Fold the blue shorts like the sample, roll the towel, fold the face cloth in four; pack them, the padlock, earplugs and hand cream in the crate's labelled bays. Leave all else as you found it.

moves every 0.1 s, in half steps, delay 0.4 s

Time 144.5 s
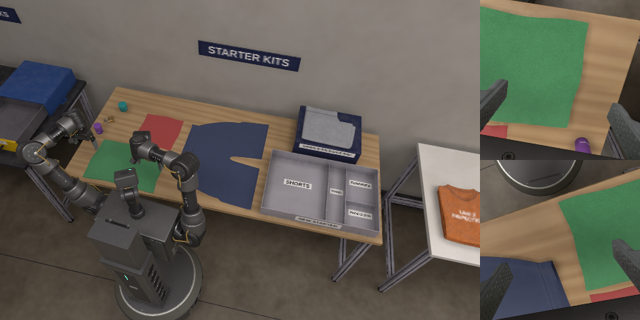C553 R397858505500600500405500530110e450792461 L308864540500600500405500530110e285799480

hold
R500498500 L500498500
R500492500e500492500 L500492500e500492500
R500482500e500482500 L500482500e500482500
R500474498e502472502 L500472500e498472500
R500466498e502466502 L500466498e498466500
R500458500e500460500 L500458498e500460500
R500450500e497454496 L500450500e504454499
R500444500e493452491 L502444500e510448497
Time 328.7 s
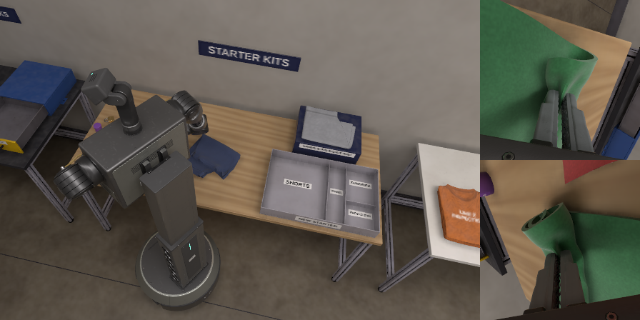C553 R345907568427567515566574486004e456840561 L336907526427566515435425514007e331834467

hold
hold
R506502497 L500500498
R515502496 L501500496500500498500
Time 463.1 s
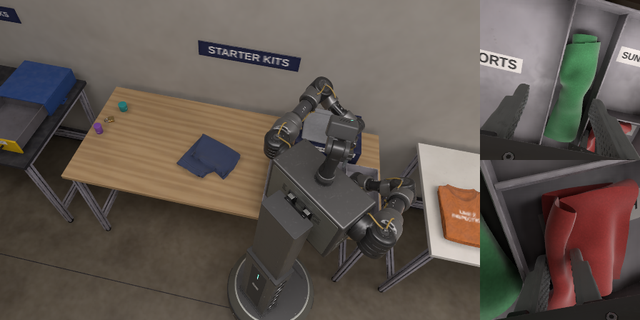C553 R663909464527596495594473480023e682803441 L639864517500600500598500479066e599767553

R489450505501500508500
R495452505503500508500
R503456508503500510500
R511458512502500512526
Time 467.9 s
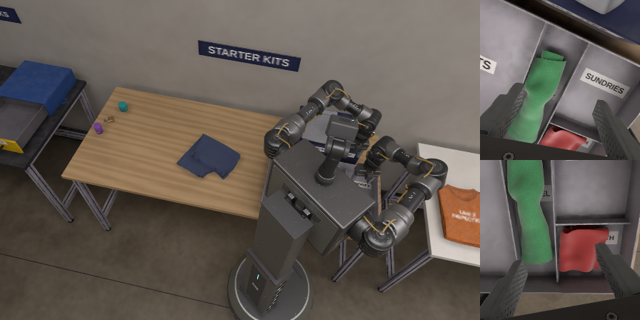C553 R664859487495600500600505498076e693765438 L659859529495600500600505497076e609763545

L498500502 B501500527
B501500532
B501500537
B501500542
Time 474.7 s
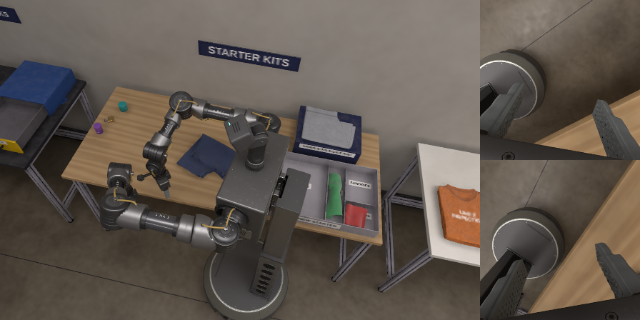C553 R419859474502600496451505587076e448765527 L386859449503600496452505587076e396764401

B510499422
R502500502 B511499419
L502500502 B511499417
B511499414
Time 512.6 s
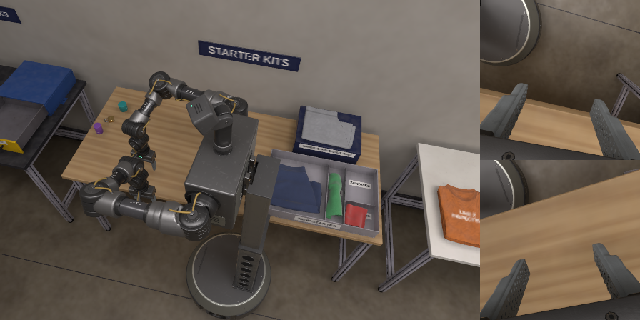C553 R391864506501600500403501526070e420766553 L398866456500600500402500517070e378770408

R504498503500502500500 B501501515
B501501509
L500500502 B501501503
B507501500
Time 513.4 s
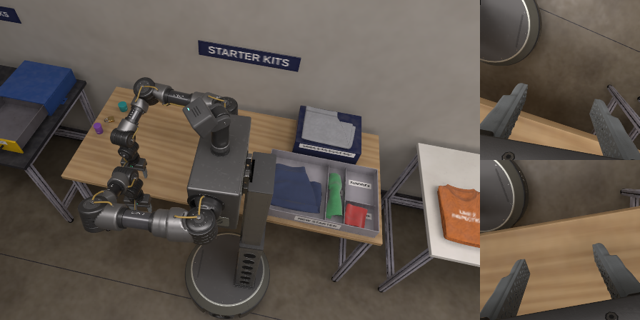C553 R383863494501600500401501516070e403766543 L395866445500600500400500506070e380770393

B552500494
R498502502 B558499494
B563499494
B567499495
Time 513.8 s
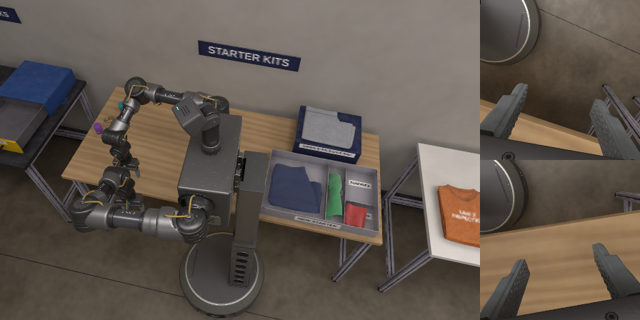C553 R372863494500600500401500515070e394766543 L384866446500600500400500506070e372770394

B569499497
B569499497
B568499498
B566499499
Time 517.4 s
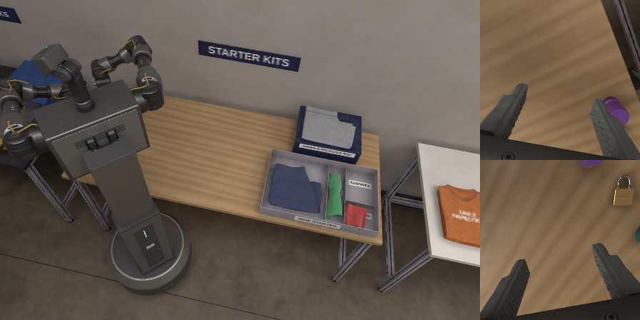C553 R335864605500600499451501587070e386766619 L304866566500600500444500583070e254770545

R497498496 L497498496500498500500
hold
L498500498
hold
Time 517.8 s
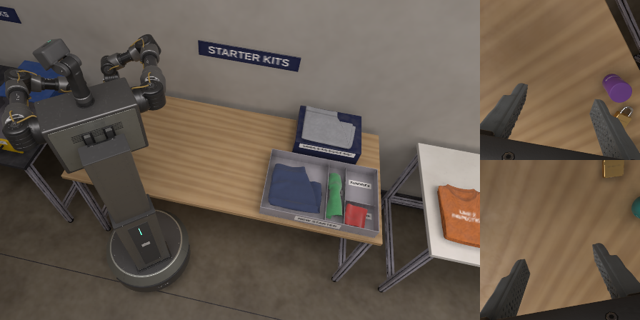C553 R342864611500600499458501591070e394766621 L308866574500600499450500587070e257770556

hold
R502500502
hold
hold
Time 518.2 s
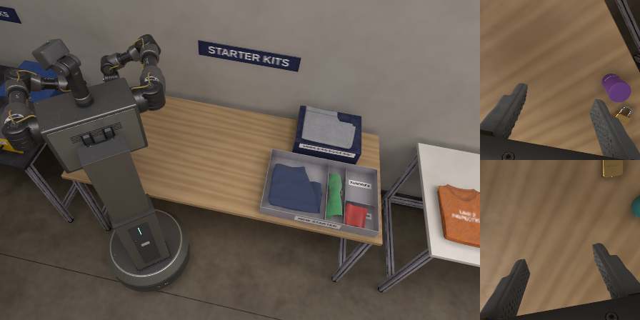C553 R341864611500600499458501591070e393766621 L307866574500600499449500586070e257770556

hold
R486504532500502500512 L491500523500504500503 B500500500
R471508567 L481500548500508500500
R464510586500504500500 L476500561500508500500
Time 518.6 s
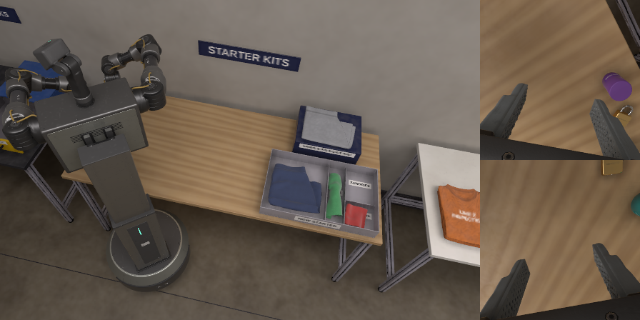C553 R342864611500600499458501591070e394766621 L308866574500600499450501586070e257770557

R462510586 L473500563500508500500
R463508584502504500500 L474500561502508500500
R463508582502504500500 L476498559502510500500
R465508580502504500500 L476498557502510500500
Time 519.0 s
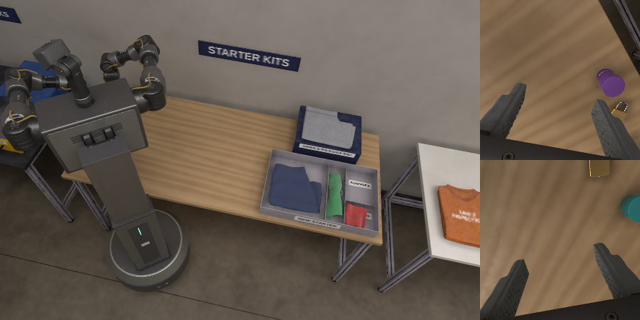C553 R337865622500600499459501591082e390767620 L305866582500600499453501588073e258769557

R465510580502504500500 L476498557502508500500
R468510572 L479500552500506500500
R473512563502504500500e410532448 L482500546500506500500
R476506555e411544438 L485500538502506500500
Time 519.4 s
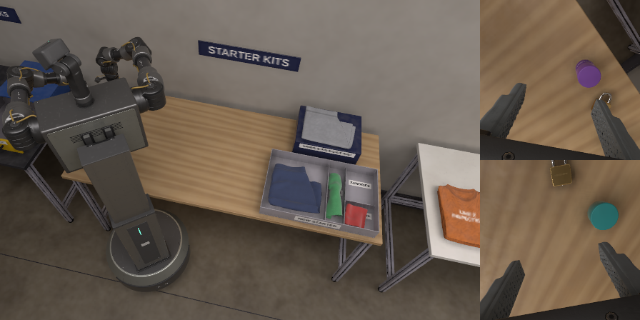C553 R331867637501600499462501592082e382768617 L300866592500600500458500591073e259768558

R481498534e444536452 L491498523502504500500
R488496513e475518478
R500498502502500500500e497504496
R502502500
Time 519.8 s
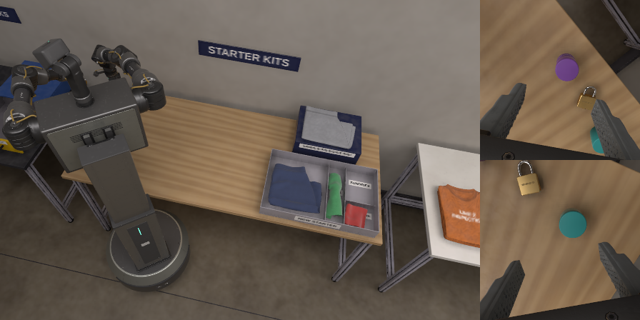C553 R325869651501600499464501593082e364774608 L296866603500600499463501593073e264768560

hold
hold
hold
hold
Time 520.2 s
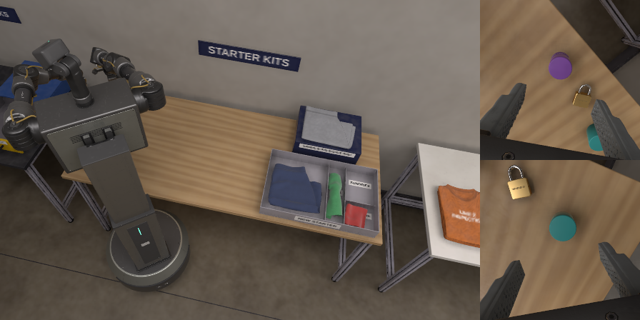C553 R323868654500600500464500593082e357779602 L296866605500600500464500593073e265768560

L502500498
hold
hold
hold
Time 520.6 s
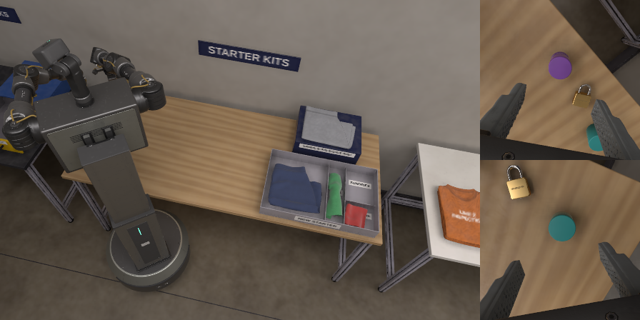C553 R323869654500600500464500593082e357779602 L295866605500600500464500593073e265768560

R500500500
R500508500e502508502 L500508498e502502502
R500524500e502524502 L500524498e502518502
R500542500e502542500 L500542500e502540500
R500552502e498552498 L500552502e502552500
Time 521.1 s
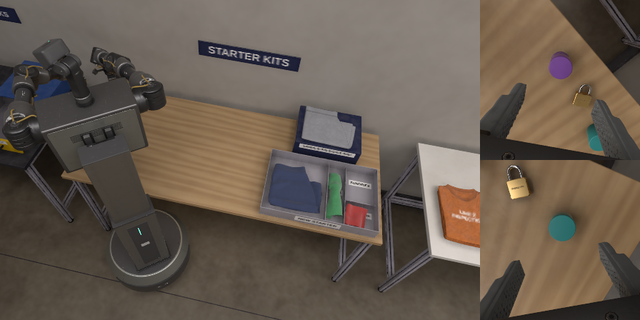C553 R323869654500600500464500593082e357779602 L296866605500600500464500593073e265768560

R500560500e499560496 L500560500e504558501
R500556500e498556498 L500554500e502552500
R500550500e500552498 L500550500e500550500
R500540500e502542502 L500540500e498544500
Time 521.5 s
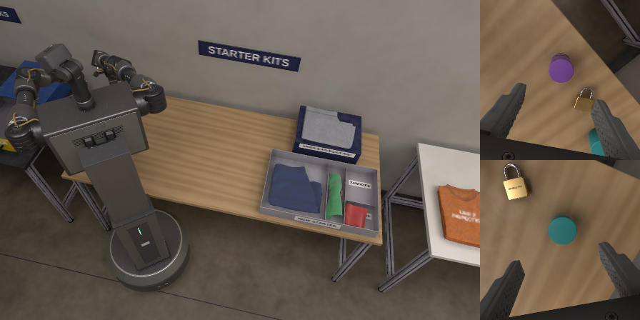C553 R323875654500600500464500593082e357783602 L296872605500600500464500593073e265772560

R500528500e503530504 L500530498e496534499
R500512500e503512504
Re500504500 L500502500
hold
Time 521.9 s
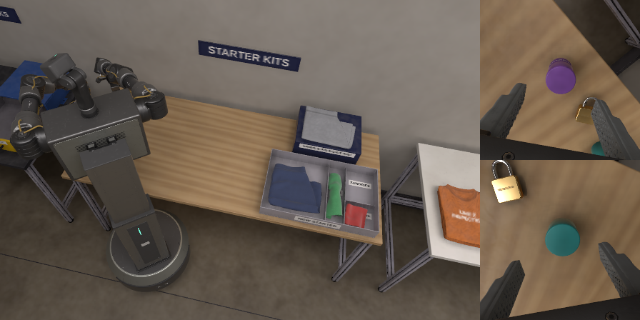C553 R323886654500600500464500593082e357795602 L296883605500600500464500593073e266783560

hold
hold
R500502500500500500495 L500502500500500500495
hold
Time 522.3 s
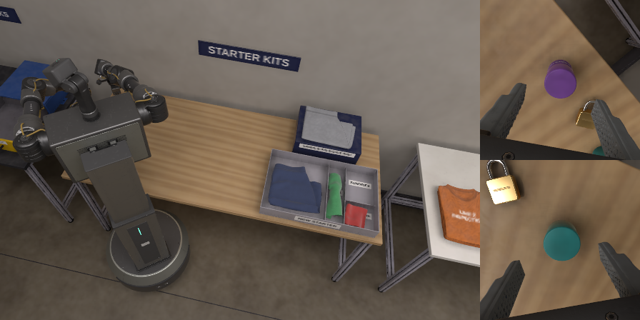C553 R323888654500600500464500593082e357799602 L296886605500600500464500593073e265787560

R500500500
R500498500500500500495 L500500498500500500495
hold
R500500500500500500495 L500500500500500500495
hold
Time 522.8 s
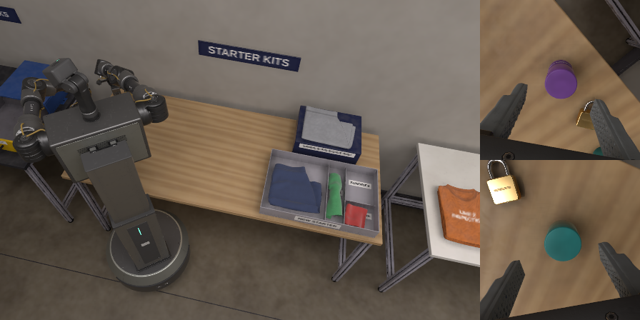C553 R323889654500600500464500593078e357799602 L296886605500600500464500593068e265787560

R500500500500500500495 L500500500500500500495
hold
R500500500500500500495 L500500500500500500495
hold
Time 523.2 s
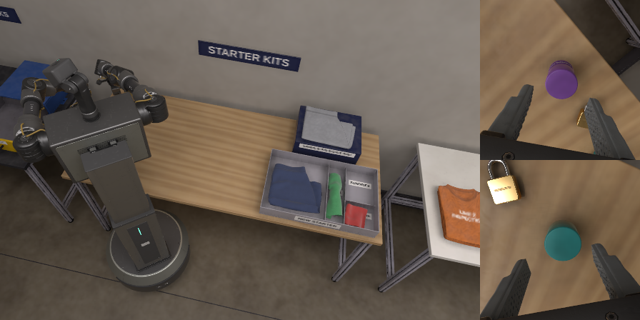C553 R323888654500600500464500593068e357799602 L296886604500600500464500593058e265787560

R500500498500500500495 L500500500500500500495
hold
R502500500500500500495 L500498498500500500495
R502500500
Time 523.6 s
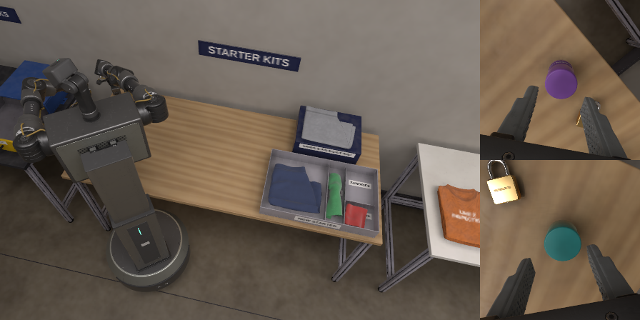C553 R323889654500600500464500593058e357799602 L296886605500600500464500593048e265787560

R500500500500500500495 L500500500500500500495
hold
R500500500500500500495 L500500500500500500495
hold
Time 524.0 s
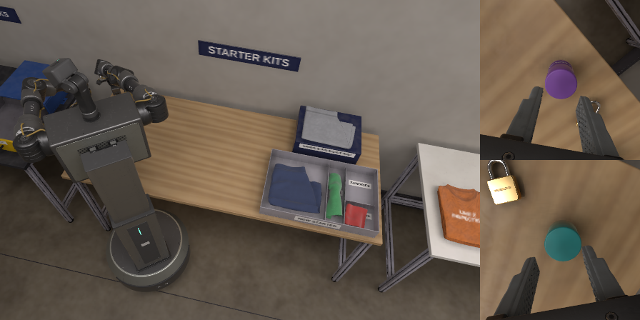C553 R323889654500600500464500593048e357799602 L296886604500600500464500593038e265787560

R500500500500500500495 L500500500500500500495
hold
R500500498500500500495 L500500498500500500495
hold
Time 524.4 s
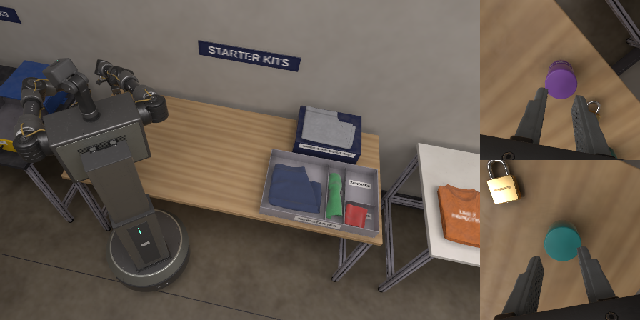C553 R323889654500600500464500593038e357799602 L296886605500600500464500593028e265787560

R500498500500500500495 L500498500500500500495
hold
R500500500500500500495 L500500500500500500496
hold
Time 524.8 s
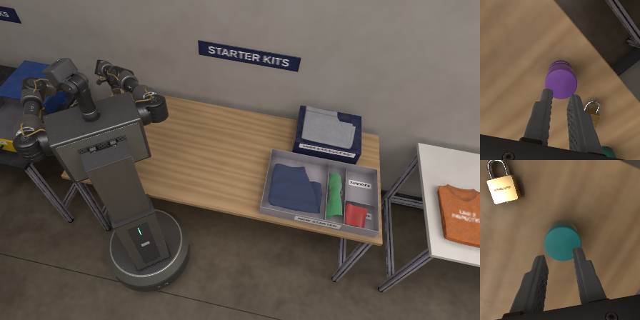C553 R323889654500600500464500593028e357799602 L296886605500600500464500593018e265787560

R500500500500500500495 L500500500500500500497
hold
R500500500500500500496
hold
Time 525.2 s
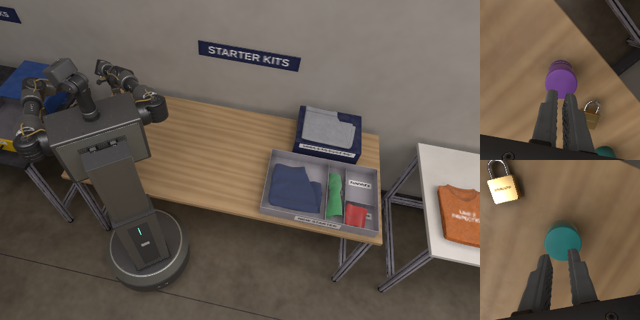C553 R323889654500600500464500593018e357799602 L296886605500600500464500593008e265787560

R500500498500500500497
hold
R500498500500500500497
hold
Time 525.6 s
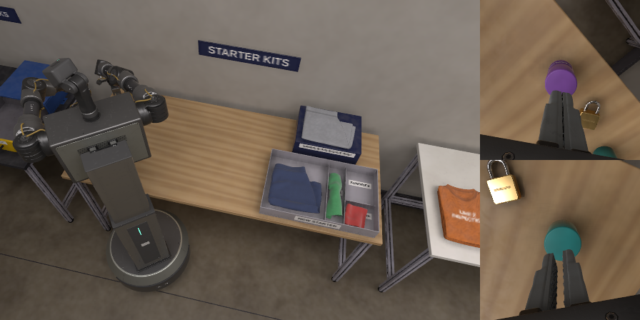C553 R323889654500600500464500593008e357799602 L296886605500600500464500593000e265787560

hold
hold
hold
hold
